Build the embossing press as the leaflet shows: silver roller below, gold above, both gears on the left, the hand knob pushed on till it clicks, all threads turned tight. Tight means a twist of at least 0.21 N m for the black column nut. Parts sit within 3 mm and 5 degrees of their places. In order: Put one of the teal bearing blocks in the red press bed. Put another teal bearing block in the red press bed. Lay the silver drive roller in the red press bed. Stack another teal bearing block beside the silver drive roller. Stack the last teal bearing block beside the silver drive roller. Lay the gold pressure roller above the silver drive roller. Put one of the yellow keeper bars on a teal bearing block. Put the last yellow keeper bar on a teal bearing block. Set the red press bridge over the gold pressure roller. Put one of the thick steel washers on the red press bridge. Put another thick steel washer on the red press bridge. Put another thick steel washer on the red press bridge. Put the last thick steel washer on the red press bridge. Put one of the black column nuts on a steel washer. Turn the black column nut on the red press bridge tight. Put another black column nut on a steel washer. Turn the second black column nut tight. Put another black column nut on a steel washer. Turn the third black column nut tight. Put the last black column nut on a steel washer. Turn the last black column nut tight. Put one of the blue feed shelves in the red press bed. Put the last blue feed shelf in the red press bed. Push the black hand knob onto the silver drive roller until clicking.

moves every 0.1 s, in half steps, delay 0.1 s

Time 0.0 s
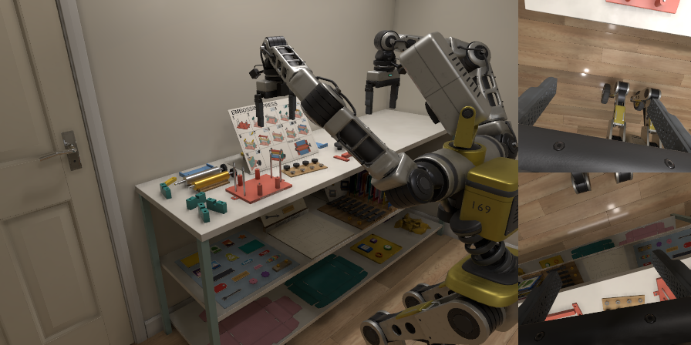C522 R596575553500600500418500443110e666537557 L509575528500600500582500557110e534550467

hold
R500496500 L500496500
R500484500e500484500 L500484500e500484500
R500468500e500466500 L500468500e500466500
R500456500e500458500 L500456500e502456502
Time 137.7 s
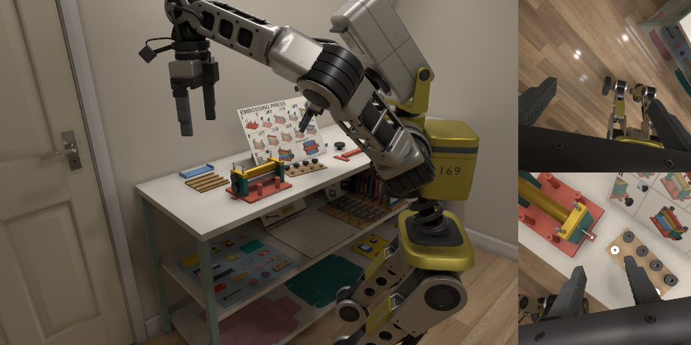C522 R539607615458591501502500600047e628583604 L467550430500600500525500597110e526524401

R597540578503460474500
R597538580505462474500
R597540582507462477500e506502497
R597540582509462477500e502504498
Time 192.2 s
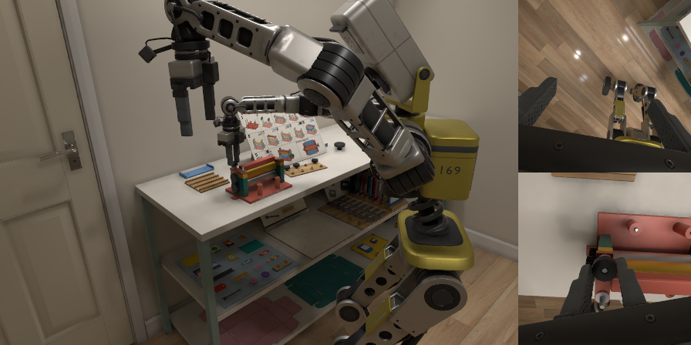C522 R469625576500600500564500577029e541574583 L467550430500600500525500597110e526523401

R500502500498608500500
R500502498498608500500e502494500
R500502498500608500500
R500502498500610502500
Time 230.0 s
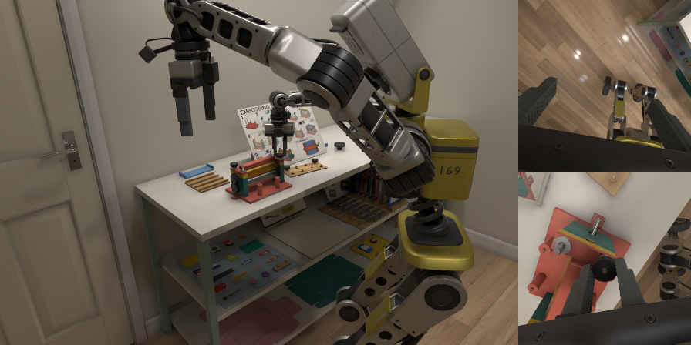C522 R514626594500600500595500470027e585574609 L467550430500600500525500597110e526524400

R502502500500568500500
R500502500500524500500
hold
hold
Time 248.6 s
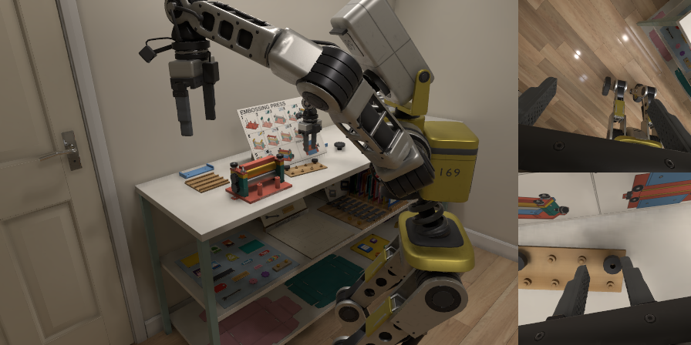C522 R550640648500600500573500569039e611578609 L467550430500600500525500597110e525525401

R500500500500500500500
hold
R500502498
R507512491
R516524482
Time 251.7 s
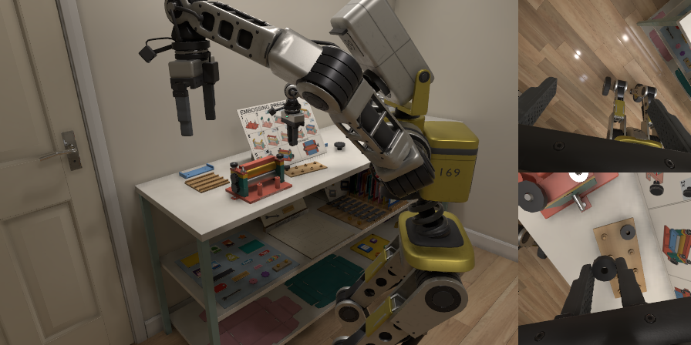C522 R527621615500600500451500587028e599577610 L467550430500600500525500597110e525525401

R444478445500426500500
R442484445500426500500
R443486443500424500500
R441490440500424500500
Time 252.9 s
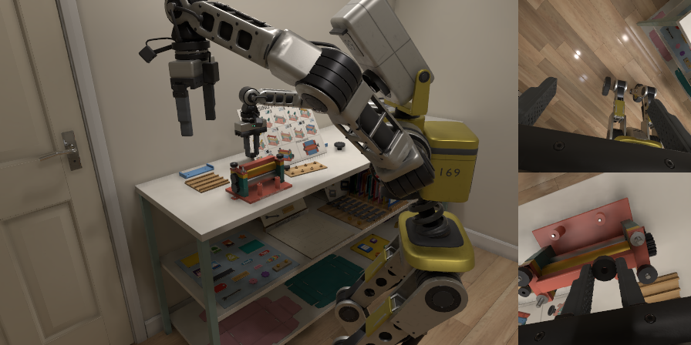C522 R485618572500600500421500438028e555574596 L467550430500600500525500597110e525525401

R462508461500470502500
R480504481500486502500
hold
R500500500500500500500
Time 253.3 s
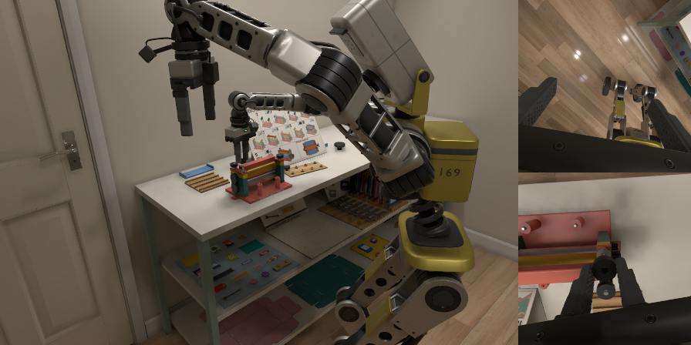C522 R478619565499600500435499424028e546574588 L467550430500600500525500597110e525525401

hold
hold
R500504500
R502508500502500498500
R502510500
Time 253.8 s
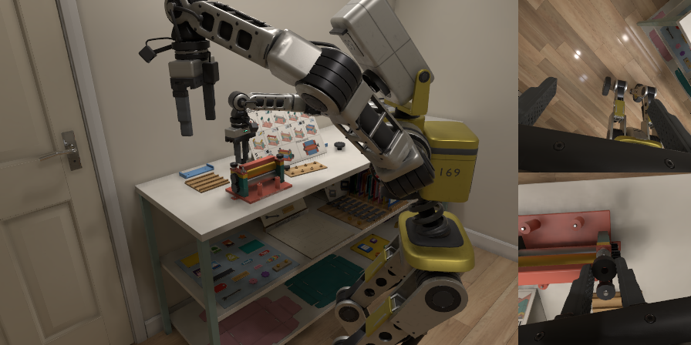C522 R478619565499600500435499424028e546575588 L467550430500600500525500597110e525525401

R502510500
R500510500
R500510500
R500510500
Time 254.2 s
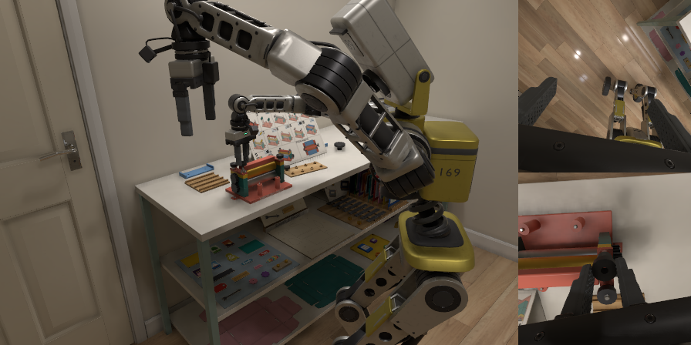C522 R478622565500600501435500424028e546575588 L467550430500600500525500597110e525525401

R500510500
R500510500
R500510500
R500510500
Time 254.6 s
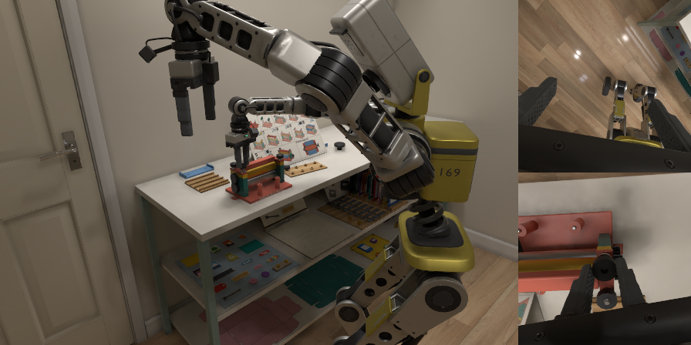C522 R478624565500600501435500424028e546576588 L467550430500600500525500597110e525525401

R500510500
hold
hold
R500504502500546500500
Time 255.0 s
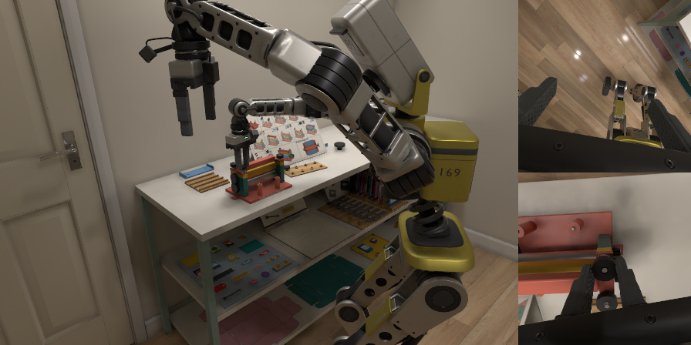C522 R478625565500600501435500424027e546577588 L467550430500600500525500597110e525525401

R500504502500594500500
R502504502500612500500
R502504502500614500500
R502504502502614500500
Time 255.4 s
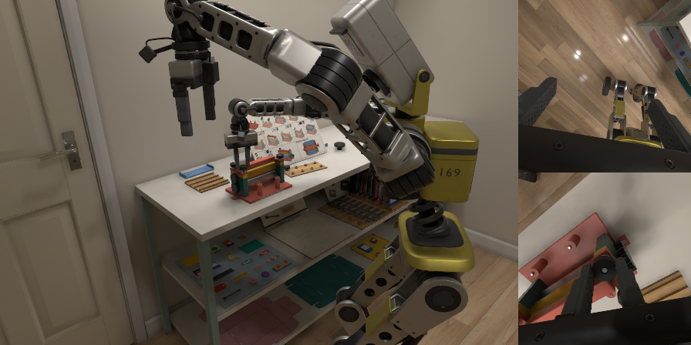C522 R478625565500600500402500480027e546577588 L467550430500600500525500597110e525525401

R502504502502614500500
R502504502500616500500
R502504502500616500500e500496502
R502504500502614500500
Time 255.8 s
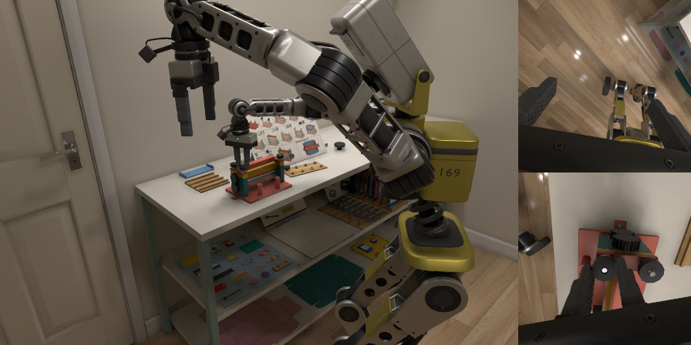C522 R478625565500600500421500562027e546578588 L467550430500600500525500597110e525525401

R502504500502614500500
R502504500500614500500
R502504500500614500500
R502504500500614498500
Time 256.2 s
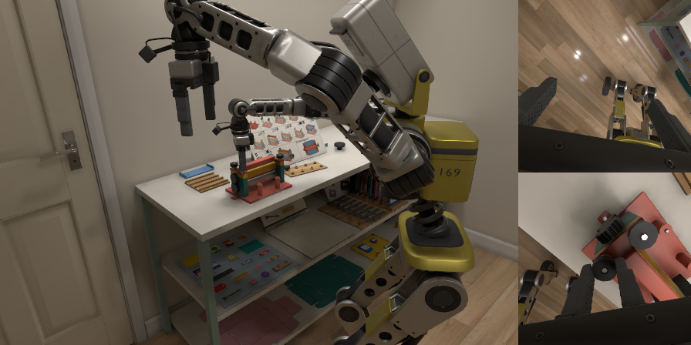C522 R478625565500600500495500600027e546578588 L467550430500600500525500597110e525525401

R502504500500614498500
R502504500500614500500
R502504500500614500500
R502504500500616500500
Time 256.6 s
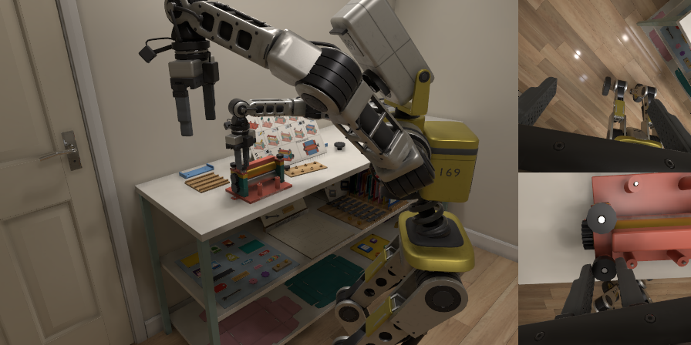C522 R478625565500600500572500569027e546578588 L467550430500600500525500597110e525525401

R502504500500616500500
R502504500500614500500
R502504500500614500500
R502504500500614500500
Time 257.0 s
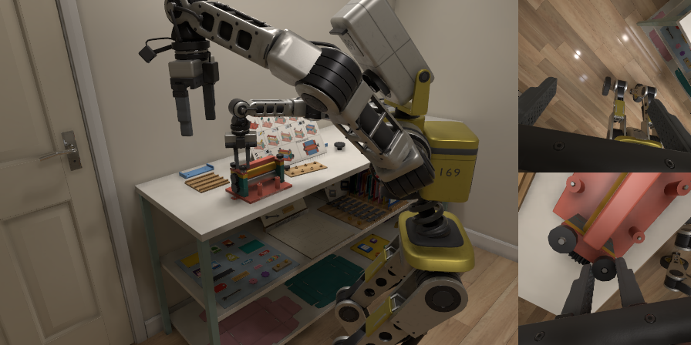C522 R478625565500600500599500490027e546579588 L467550430500600500525500597110e525525401

R500504500500606500500
R500504500500566500500
R500504500500524500500
hold
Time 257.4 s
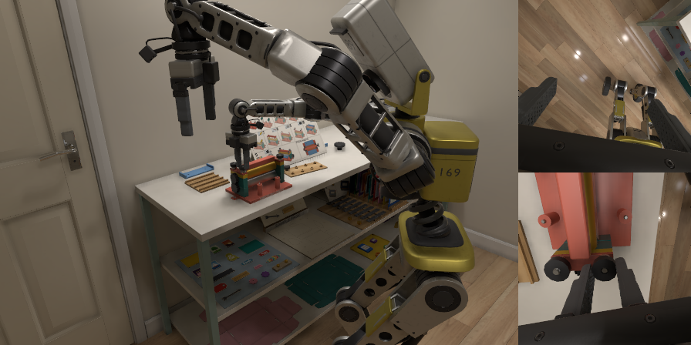C522 R478625565500600500576500435027e546579588 L467550430500600500525500597110e525525401

hold
R502504500500452498511
R502504500500402498500
R502504500500382498500
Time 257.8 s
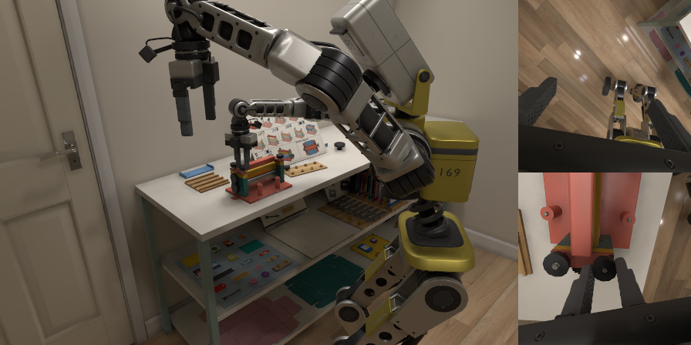C522 R478626565500600500589500455038e546579588 L467550430500600500525500597110e525525401

R500498500500382500500
R500496500500382500500
R500498500500382500500
R498500500500382500500
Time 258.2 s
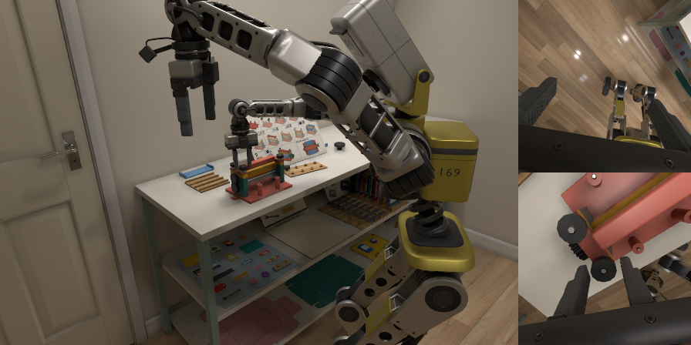C522 R479626565501600500591499542038e546579588 L467550430500600500525500597110e525525401

R498500500500382500500
R500500500500384500500
R500500500500384500500e505490505
R500500500498382500500
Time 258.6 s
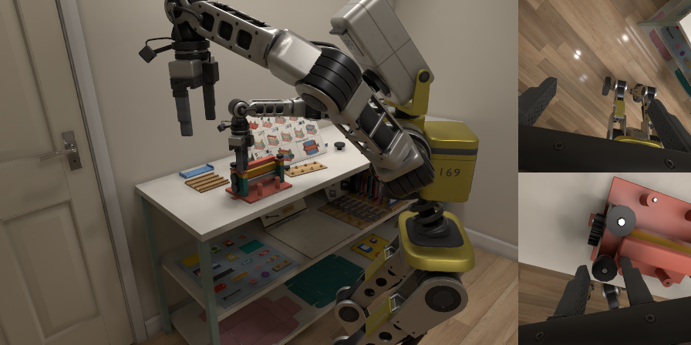C522 R478626565500600501524499597038e546579588 L467550430500600500525500597110e525525401

R500498500498382500500
R500500500500382500500
R500500500500384500500
R500500500500384500500
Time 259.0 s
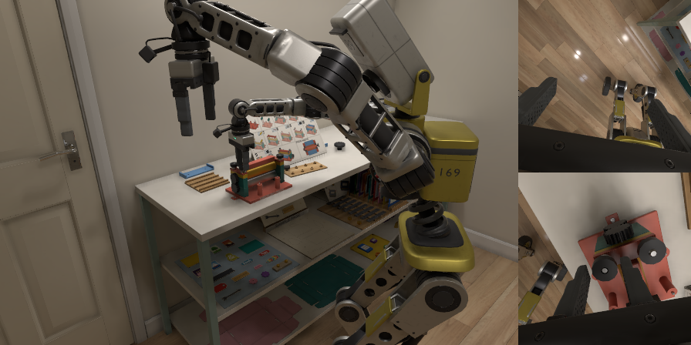C522 R478626565500600500439500579038e546577588 L467550430500600500525500597110e525525401

R500500500500382500500
R500500500500382500500
R500500500500382500500
R500500500500382498500
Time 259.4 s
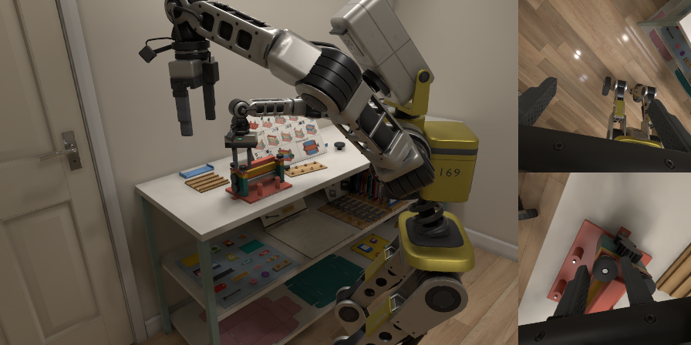C522 R478626565500600500400500502038e546577589 L467550430500600500525500597110e525525401

R500500502500384498500
R500500500500384500500
R500500500498382500500
R500500500500382498500
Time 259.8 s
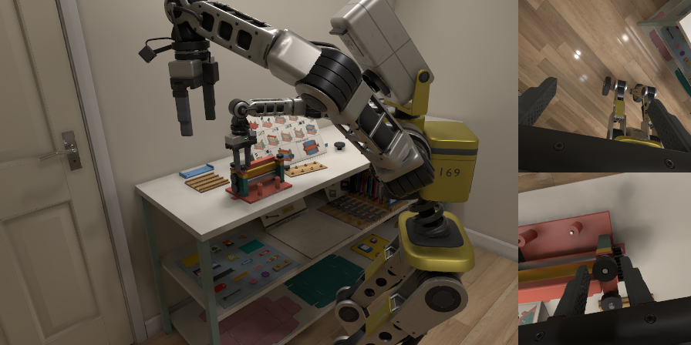C522 R478626565500600501427500431038e546577589 L467550430500600500525500597110e525525401

R500500500500400500479
R500500500500482500500
R500500500500570500500
R500500500500610500500
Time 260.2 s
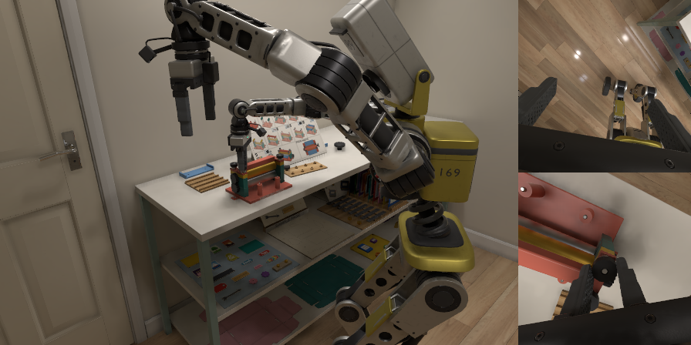C522 R478626565500600501468501405029e546577588 L467550430500600500525500597110e525525401

R500500500500616500500
R500500500500616500500
R500500502500618500500
R500500502500618500500
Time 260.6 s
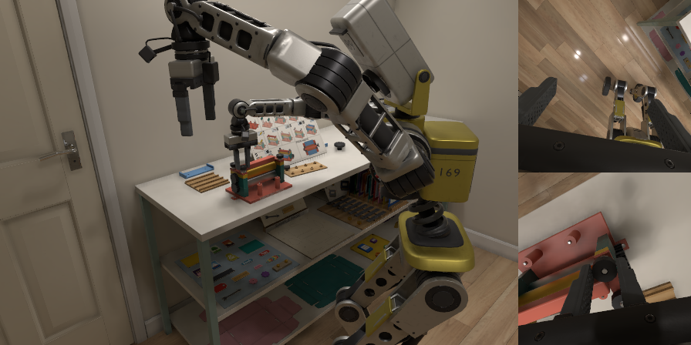C522 R478626565501600500407501464029e546578588 L467550430500600500525500597110e525525401

R502500502502618500500e501494504
R502500502502618500500
R502500502502616500500
R502500500502616500500
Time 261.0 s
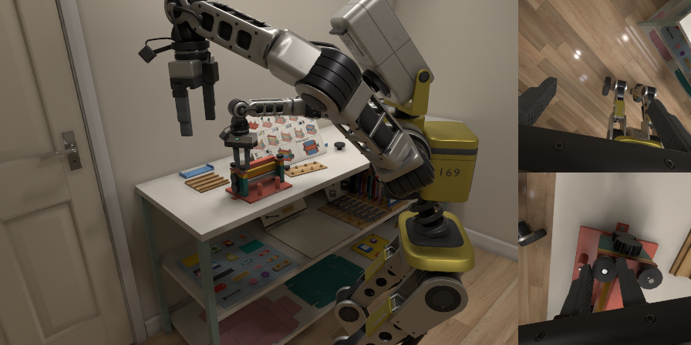C522 R478626565501600500414501551029e546577588 L467550430500600500525500597110e525525401

R502500500502618500500
R502500500502618500500
R502500500502616500500
R502500500502616500500
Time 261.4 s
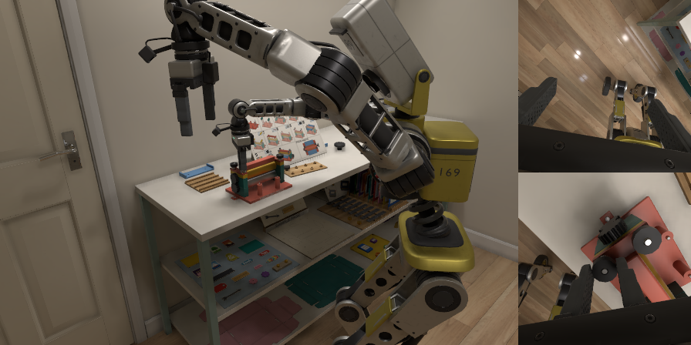C522 R478626565500600500485500599029e546578588 L467550430500600500525500597110e525525401

R502500500502618500500
R502500500502618500500
R502500500502616498500
R502500500502616498500
